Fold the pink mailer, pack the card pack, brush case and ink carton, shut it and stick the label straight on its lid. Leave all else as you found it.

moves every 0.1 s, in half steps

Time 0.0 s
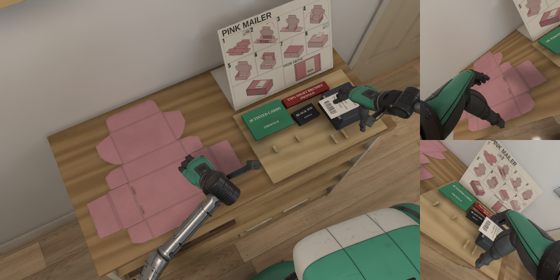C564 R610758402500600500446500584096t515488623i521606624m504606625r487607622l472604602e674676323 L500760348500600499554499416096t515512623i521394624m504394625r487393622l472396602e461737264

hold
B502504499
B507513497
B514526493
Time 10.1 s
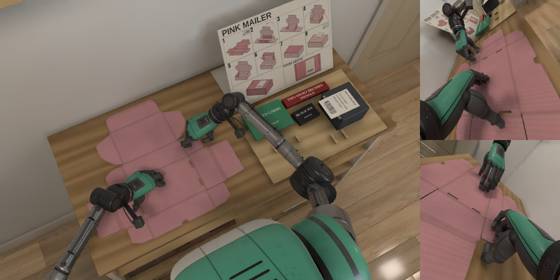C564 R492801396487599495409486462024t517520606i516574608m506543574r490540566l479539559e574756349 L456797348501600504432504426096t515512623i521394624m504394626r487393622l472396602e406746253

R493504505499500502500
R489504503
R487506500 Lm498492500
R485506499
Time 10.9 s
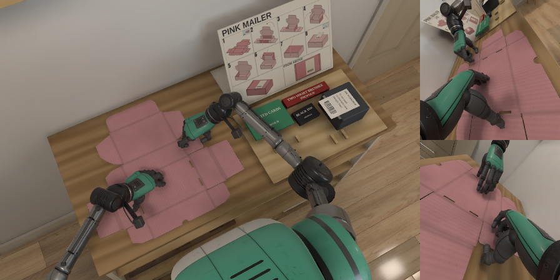C564 R490799395487599495409486462028t516516608i516574608m506543574r490540566l479539559e572756349 L457797348501600504432504426096t515512623i521394624m504395626r487393622l472396602e406745253

R482466495t500504498 Lm498491499
R475462491t500505497
R466462487t501506497
R458468482t502506497
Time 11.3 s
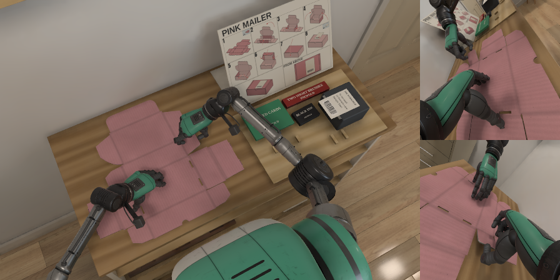C564 R486790393487599495408486462026t516518606i516574608m506543574r490540566l479539559e572755350 L457797348501600504432503426096t515513623i521394624m504394625r487393622l472396602e406745253

R449478477t501505498
R443492474t501504498 Lt502494502m498491500
R440502473 Lm498491500
R443514474t501499501 L498540499
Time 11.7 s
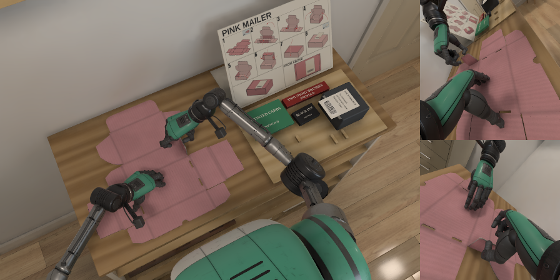C564 R476786387487599495409486462020t517524604i516574608m506543574r490540566l479539559e567754351 L456797348501600503432503426096t515512623i521394624m504393625r487393622l472396602e406745253

R447520476t501497502
R453526482t502496502 L498540499
R457530484t502496502
R469538490
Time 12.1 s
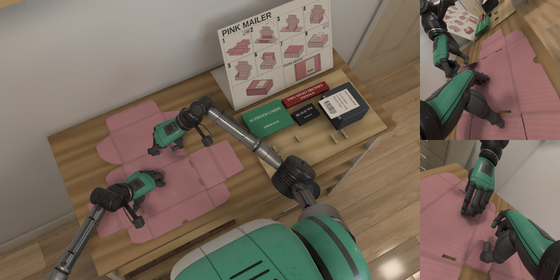C564 R467791383487599495409486462024t518520606i516574608m506543574r490540566l479539559e561755349 L456797348501600503432503426096t515512623i521394624m504392625r487393622l472396602e406746253

R482546495
R493546501 Lt502495502
R495540504
R497526505t500499501 Lm500499501
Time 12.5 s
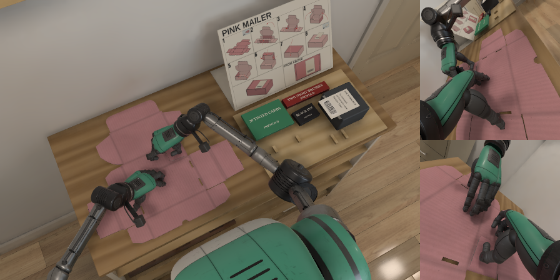C564 R466799382487599495409486462025t519519606i516574608m506543574r490540566l479539559e559758348 L457798348501600503432502426096t515514622i521394624m502385624r487393622l472396602e406746254

R500510504t499499501 Lm500502501
R505476507 Lt502493502m501505502
R513444509 L497538496m501507503
R533422511e537478520 Lt502491503m501509503
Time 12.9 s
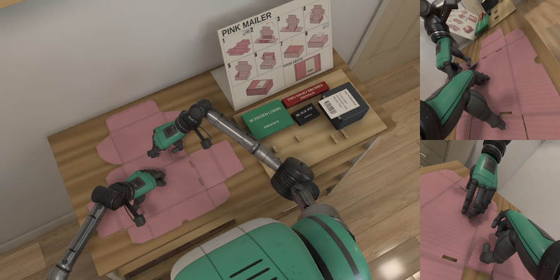C564 R468791383486599495409486462025t518518607i516574608m506543574r490540566l479539559e560757349 L457798349500600502432502426096t516515622i521395624m503385624r487393622l472396602e407746254

R554426506t499500500 Lt501490503m501511503
R575452495 Lm501513503
R589480482 L497540494t501489503m501514503
R596498474t499501500 Lm501516504
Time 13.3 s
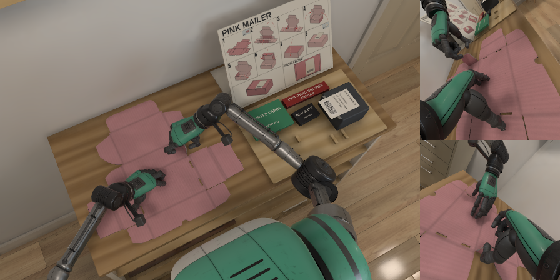C564 R484782380486599495409485462025t517519607i516574608m506543574r490540566l479539559e575756349 L457798349501600503432502426096t516516622i521395624m503386623r487393622l472396602e407746254

R594506468 Lt501487504m502517504
R587518456 Lm502519504
R577528444 Lt500486504i500498500m502520504
R572534437 Lt500485504m502522504
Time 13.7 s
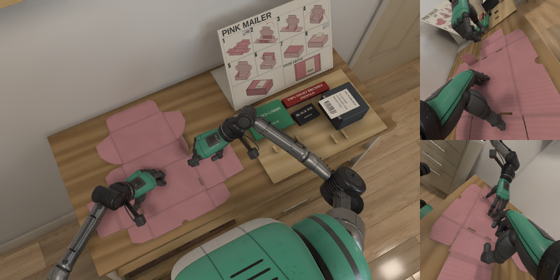C564 R501785370486599495409485462025t516519607i516574608m506543574r490540566l479539559e594758342 L457798349501600503433503426096t516515622i521395624m503386623r487393622l472396602e407746254

R569536435 Li499498499m502523503
R562538438e586478457 Lt500484504m502525503
R551542446e573476462 Lt500483504m502526503
R529548466 Lt500482505m502525504
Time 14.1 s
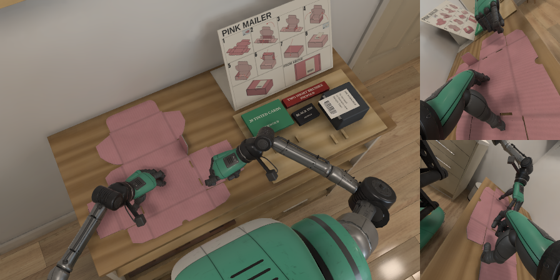C564 R513793357486599495409485462025t516519607i516574608m506543574r490540566l479539559e612754333 L457798349501600503433503426096t515516622i521396625m504390623r487393622l472396602e407746254

R508552486 Lt500481505i500497499m501525504
R496538500 Lt500480505
R494518503 Lm501523504
L495542493492500502500t500480505i501500500
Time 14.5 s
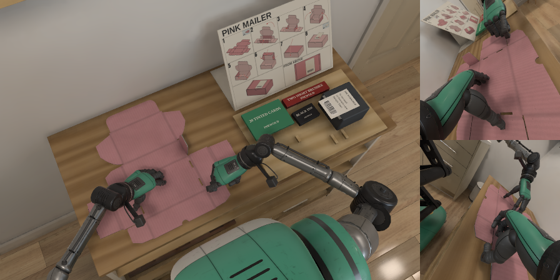C564 R513799356486599495409485462025t516519607i516574608m506543574r490540566l479539559e613755331 L457797349501600504433504426096t516514622i521393624m504395625r487393622l472396602e407746254

hold
Lt500480505m502520503
hold
Lt499480505m502519503
R496504507 L498542492t499481504
R495504509
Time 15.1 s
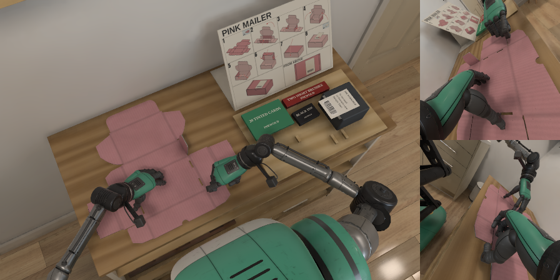C564 R513799356486599495409485462025t516519607i516574608m506543574r490540566l479539559e613756331 L457797349501600505433504426096t516514622i522394624m504395625r487393622l472396602e406746253

Lt498482504m501519503
Lm501518503
hold
Lt498481504
Lm502517502
Lt498480504
hold
Lt498479505m502516503
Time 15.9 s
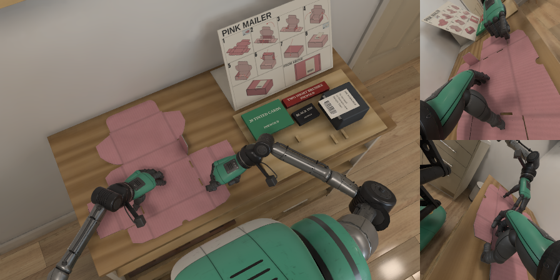C564 R513799357486599495409485462025t516519607i516574608m506543574r490540566l479539559e612756331 L457797349501600504433504426096t515514622i522394624m504395625r487393622l472396602e406746253

hold
hold
R498510499499500497500 Lt499479505m502515503
R497518496
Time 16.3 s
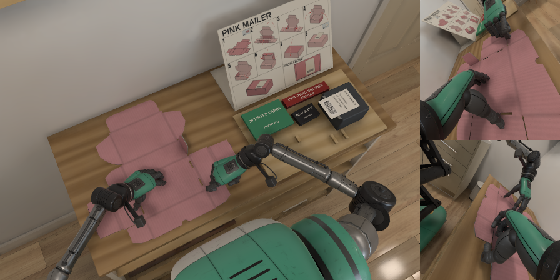C564 R513800356487599495409486462025t516519607i516574608m506543574r490540566l479539559e612756331 L457797349501600504433504426096t515512623i522394624m504395625r487393622l472396602e406746253

R492516494
R488508496
R484504496
R485502499
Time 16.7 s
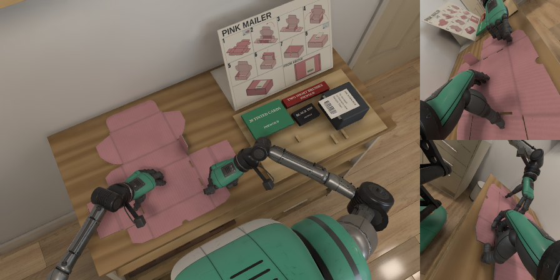C564 R511801355488599495409487462026t516518607i516574608m506543574r490540566l479539559e611757331 L457797349501600504433504426096t515512623i522394624m504395625r487393622l472396602e406746253

R488496501t501501500 Lt498481504m502515502
R489488499t500502499 Lt498482504m502514503
R488476498 Lt498483504
R484466496t500503498
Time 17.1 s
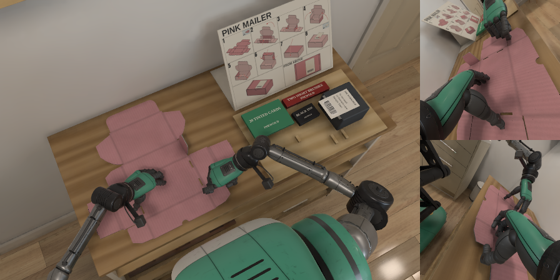C564 R510797355488599495409487462028t517516608i516574608m506543574r490540566l479539559e611757332 L457797349501600504433504426096t515513623i522394624m504395625r487393622l472396602e406746253

R477460492t500504497 Lm502513503
R468460488t501505497
R458466482t500505497 Lm502512503
R451476476498500499500t500505498
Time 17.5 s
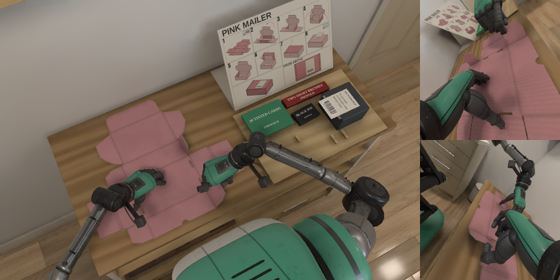C564 R505788352488599495408487462024t517519605i516574608m506543574r490540566l479539559e608756335 L457797349501600505433504425096t515513623i522394624m504395625r487393622l472396602e406746253

R444490473t500504498 Lt499482504
R440500473 Lm502512503
R442512473 Lm502512502
R446518478t501497502 Lm502512502
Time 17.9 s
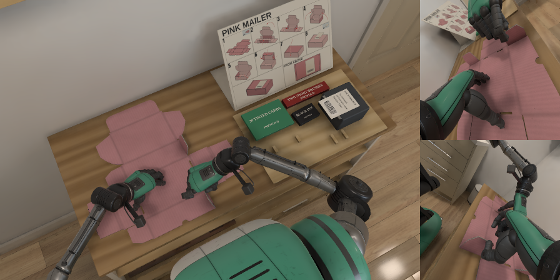C564 R494787346488599495408487462020t517524603i516574608m506543574r490540566l479539559e599760337 L457797349501600504433504425096t515512623i522394624m504394625r487393622l472396602e406746253

R452524479t501496502
R459530483t501496502 Lt499482504
R470538488t500497502
R481544497t500498501
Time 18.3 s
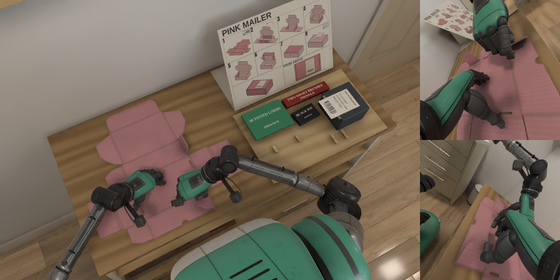C564 R487793342488599495408487462025t517519606i516574608m506543574r490540566l479539559e593765337 L457797349501600504433503426096t515513623i522394624m504394625r487393622l472396602e406746254

R490544502t501498501 Lm502511503
R496540503
R498526504
R499508506 Lm501511503
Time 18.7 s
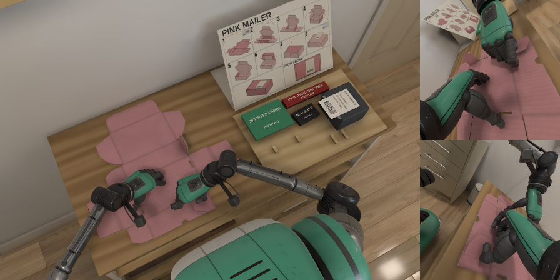C564 R487799342488599495409487462025t518518606i516574608m506543574r490540566l479539559e593766335 L457797349501600504433503425096t515512623i522394624m504394625r487393622l472396602e406746253

R505476507
R511442513
R525420534t500501500
R539424555t499501500
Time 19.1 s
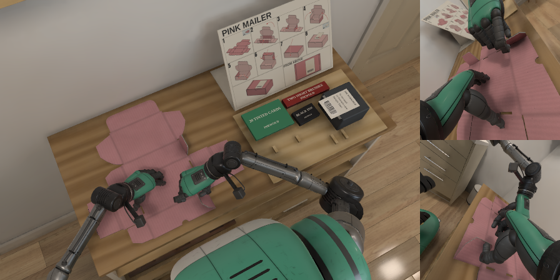C564 R491787346488599495408487462025t518518607i516574608m506543574r490540566l479539559e595763338 L457797349501600504433503426096t515512623i522394624m504394625r487393622l472396602e406746253

R552452577t498501500
R560482591
R565500600
R566508601
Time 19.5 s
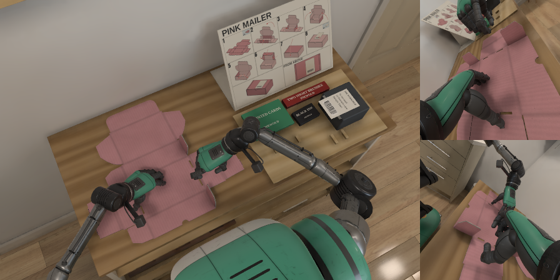C564 R503782363487599495408486462025t517519607i516574608m506543574r490540566l479539559e601757340 L457797349501600504433503426096t515512623i522394624m504394625r487393622l472396602e406746253

R570520594
R572534586
R572548577 Lm502511504
R566554567
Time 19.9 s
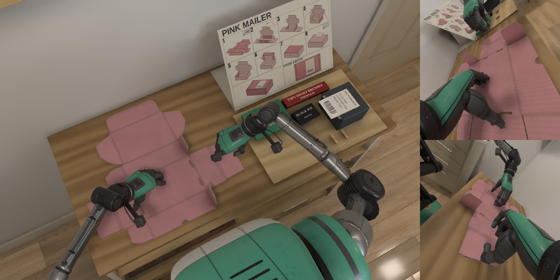C564 R519789379488599494408486462025t517519607i516574608m506543574r490540566l479539559e605754339 L457797349501600504433504426096t515512623i522394624m504394625r487393622l472396602e406746253

R542562545
R516562522
R501544507 Lm502510503
hold
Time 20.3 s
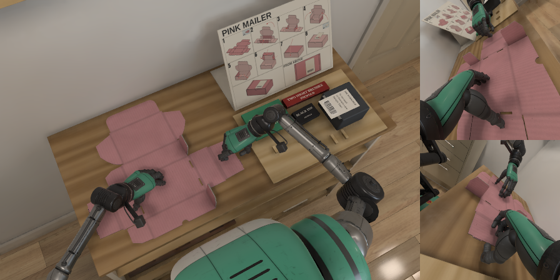C564 R523799383488599494408487462025t517519607i516574608m506543574r490540566l479539559e605756338 L457797349501600504433504426096t515512623i522394624m504394626r487393622l472396602e406746253

L498542495
Lm501510502
R497504505
R495510504499500502500
R494520503
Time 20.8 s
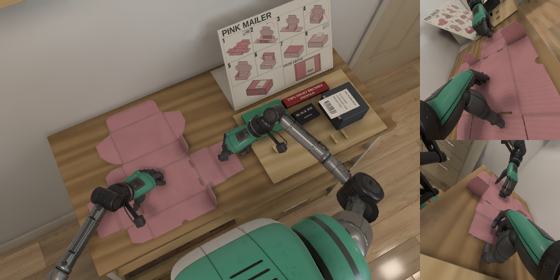C564 R522799383487599495409486462025t517519607i516574608m506543574r490540566l479539559e605756337 L457797349501600504433503426096t515512623i522394624m504394625r487393622l472396602e406746253

R490520502
R487514500
R486506497
R484506496
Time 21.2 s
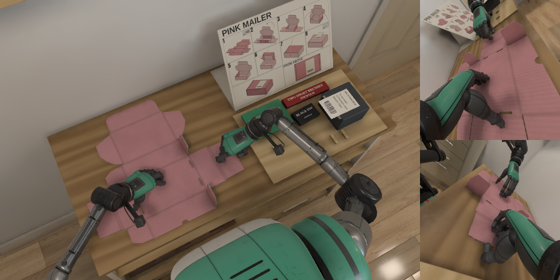C564 R521801382487599495409486462025t516519606i516574608m506543574r490540566l479539559e604757337 L457797349501600504433503426096t515512623i522394624m504394625r487393622l472396602e406746253

R486502497 Lt499483503
R488494498
R488482498
R486468497t501503498
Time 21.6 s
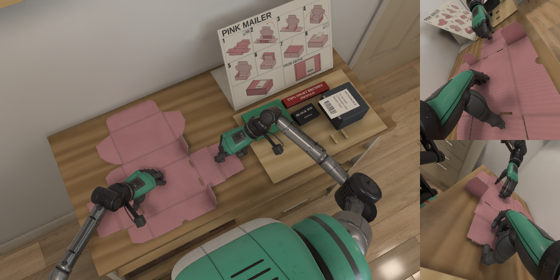C564 R520798382487599495408486462028t517516608i516574608m506543574r490540566l479539559e604757338 L457797349501600504433504426096t515513623i522394624m504394625r487393622l472396602e406746253

R479460493 Lm502509502
R471458487t501505497 Lt499481504
R460462481 Lm502508502
R448468475t501506497 Lm502508503
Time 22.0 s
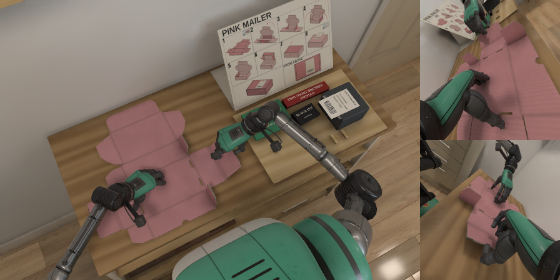C564 R516789380487599496408487463027t517517607i516574608m506543574r490540566l479539559e603755339 L457797349500600504433503426096t515513623i522394624m504394625r487393622l472396602e406746253

R435480468
R428496464t501505498
R450496478 Lt500481504
R496476503t501499501 Lt500482504
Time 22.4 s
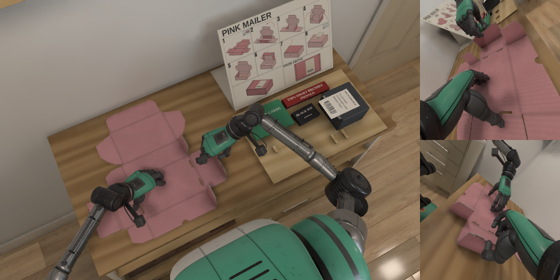C564 R505785374488599495409487462021t517523604i516574608m506543574r490540566l479539559e598757342 L456797349500600503433503425096t515511623i522394624m505393625r487393622l472396602e406746254

R514446512t501498502
R495426502t499497502e499474520 L499540493t499483504
R475438491
R480468496t499498501 Lm501510503
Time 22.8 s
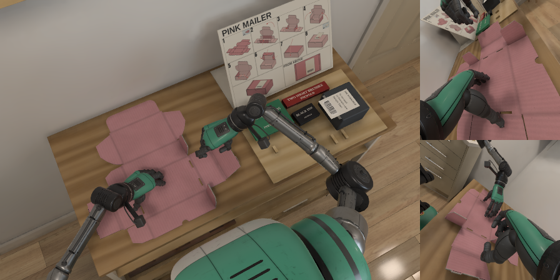C564 R505772373487599495409486462024t517520606i516574608m506543574r490540566l479539559e598753345 L456797348501600504433503426096t515511623i522394624m504393625r487393622l472396602e406746253

hold
R497504505 Lt499485503
hold
hold
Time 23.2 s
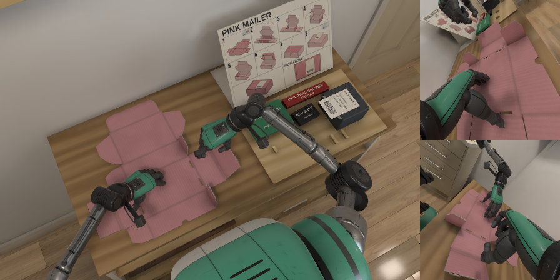C564 R504772373487599495409486462024t517520606i516574608m506543574r490540566l479539559e597753345 L457797348501600504433503426096t515511623i522394624m504393625r487393622l472396602e406746253

hold
Rt500499501i500501502m500500501
Rt501495508i500507510m500501511r500499505l500500501 Lt500485503
Rt501485515i501519516m499512532r499501525l501498514
Rt500475515i502525513m498541546r497526550l499509538
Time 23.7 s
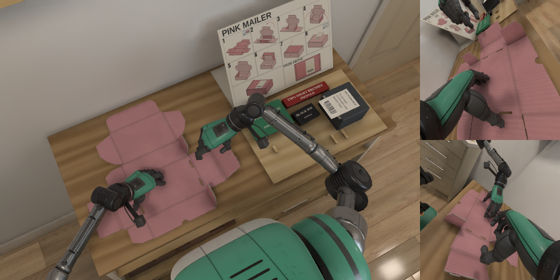C564 R504772373487599495409486462044t518510619i516589622m505548598r490539583l480537568e597753345 L457797349501600504433503426096t515512623i522394624m504393625r487393622l472396602e406746254

Rt499476509i504519506m498554538r496559549l493541546 L498540495
Rt500484502i502508501m499544517r499559528l492564527
Rt498494499i503504499m500524501r500541505l492554505
Rt498497499m500513499r501518498l499525495 Lt500486503
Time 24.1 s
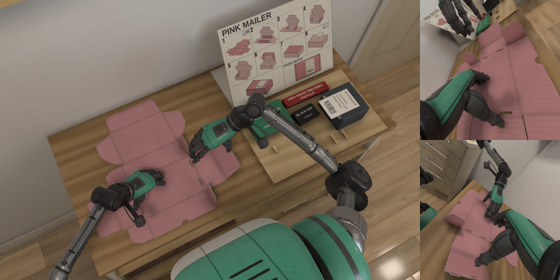C564 R504772373487599495409486462096t516490623i520604625m504601625r488602623l471600605e597753345 L457797349501600503433503426096t515512623i522394624m504393625r487393622l472396602e406746254

Rl501508496
Rl501504498 Lt500487503
Lt500488503
Lt500489503
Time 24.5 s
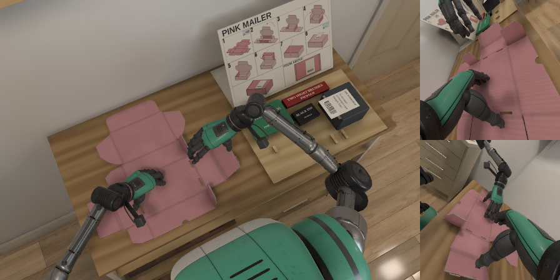C564 R504772373487599495409486462096t515488623i521605624m504607625r488607622l472604602e597753345 L457797349501600504433503426096t515512623i522394624m504394625r487393622l472396602e406746254

R496502503500502500500 L497536494m502510503
R473492490502508496500 L490504488t500490502
R450480475502514492500 L484468480
R433470464503516490500 L478444461496510498500t500494501
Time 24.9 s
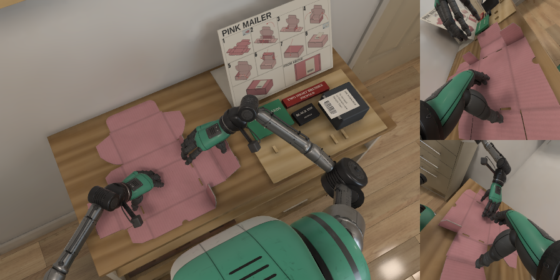C564 R498769371490599496406489468096t515488623i521605624m504607625r488607622l472605602e595753346 L455794346501600501433501426090t515503625i522394624m506402628r487393622l472396602e405744252

R431468459503518490500 L474436438503518495500t500505499m499498499
R433468455503518490500 L471450414506524492500t500509498m498492498
R437470457502518492500 L471462410509526491500t500508498m498492497
R458482473503512495500 L481478438506518494500m499495498
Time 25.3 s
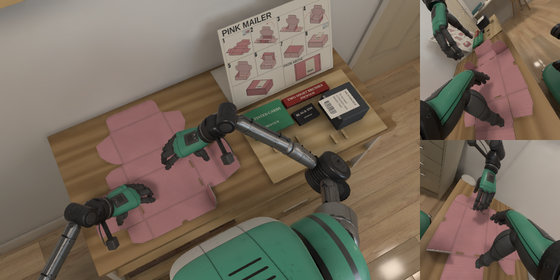C564 R485763362496600499402496480096t515488623i521605624m504607625r488607622l472605602e584752351 L449784330506600506422509438096t515511623i522394624m504395626r487393622l472396602e401737237

R482494491 L492492473
Lt500501500
hold
hold
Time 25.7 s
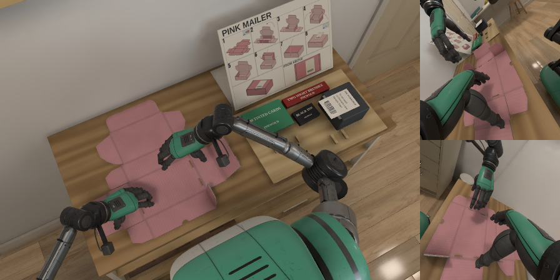C564 R484763362497600499402497481096t515488623i521605624m504607625r488607622l472605602e582751351 L449783329507600506421509439096t515512623i522394624m504394625r487393622l472396602e401735234

hold
hold
R502500496
R503500495 L498500499
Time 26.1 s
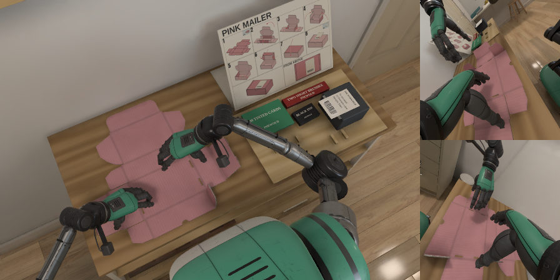C564 R484763362497600500402497480096t515488623i521605624m504607625r488607622l472605602e582751351 L448783329507600506421509439096t515512623i522394624m504394625r487393622l472396602e401735234

hold
hold
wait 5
Li499500500
Lm500508501r500502501
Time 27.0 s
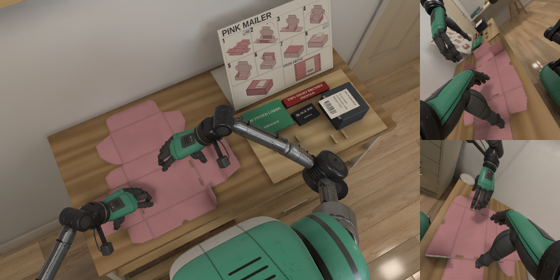C564 R484763362497600499402497480096t515488623i521605624m504607625r488607622l472605602e582751351 L448783329507600506421509439096t515512623i521394624m504394625r487393622l472396602e401735233

Li497501500m500530494r500525500l501510505
Li495501500m501553474r501555484l504540505
Li495500500m502550453r502559458l507562483
Lm503529458r502537446l506551456
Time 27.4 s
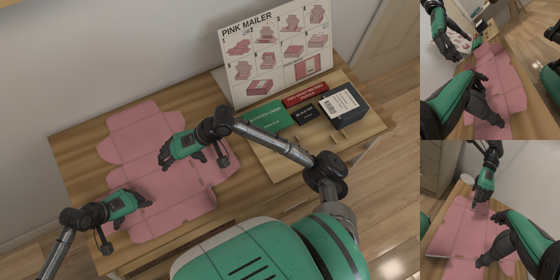C564 R484763362497600499402497480096t515488623i521605624m504607625r488607622l472605602e582751351 L448783329507600506421509439073t515512623i516395624m505453589r489455593l477451598e401735233

Lr501512463l503524457
Lm500501492r501501485l500502474
Lm500500498r500500496l500500494
Lm500500499r500500498l501500498
Lr500500499l501500498
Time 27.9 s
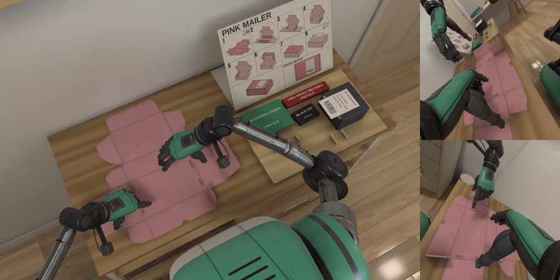C564 R484763362497600499402497480096t515488623i521605624m504607625r488607622l472605602e582752351 L448784329507600506421509439071t515512623i515396624m506456575r490460566l479462561e401735233

Ll501500498
Ll500500499
R495516497500502500500 L502502496t500496501i500504501l500499499
R484554492499506497500 L500506491501502498500t500490501i500510501
R475590487500510496500 L499510486501504498500t500489501i500512500
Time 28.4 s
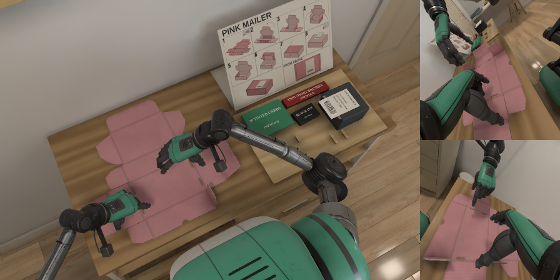C564 R482770361498600499401498483096t515488623i521605624m504607625r488607622l472605602e582753350 L448784328507600506421510440060t515505624i515405626m506456574r490460566l479461560e401735233

R478606486500510496500 L497512485501506498500t500489500i500509499
R486602492 L499512486501506498500t500489495i500509490
R495592497501502498500 L499510486502504496500t500488488i500512483
R498578499 L499510486502504496500t501488483i501510484
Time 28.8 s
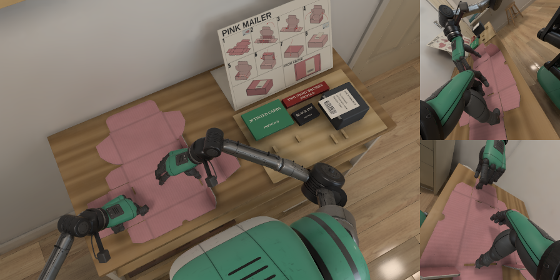C564 R480790359500600499401500487096t515488623i521605624m504607625r488607622l472605602e582760345 L448787325509599507419512443036t516489617i515421613m506456574r490460566l479461560e401735230

R501560498 L499512486501506498500t501491487i500503492
R501542498 L497512485501506498500i500503498
R500522500 L498514487501504498500t500497498
L498514490501504498500t500497499i501504498m500500499r500500499
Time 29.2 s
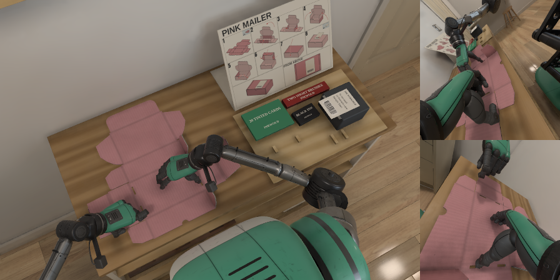C564 R480797359500600500401499487096t515488623i521605624m504606625r488607622l472605602e583762343 L448789322511599507417513446027t516482607i516424608m506456574r490460566l479461560e401734228

L500514491t500499500i500502500m500501500r500500499
L499514493501502498500t500496499i501504499m500500499
L498516495t500501500i500500501m500500501r500500501
L497518496t500501500i500499500
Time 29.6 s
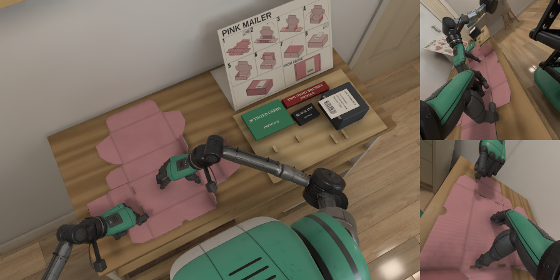C564 R480797359499600500401499487096t515488623i521605624m504606625r488607622l472605602e583762343 L447792321512599508416514447024t516480606i517427608m506456574r490460566l479461560e401734227

L499518497t500501500
Rm500501501 L500518500
L500518500
L500518500m500500499
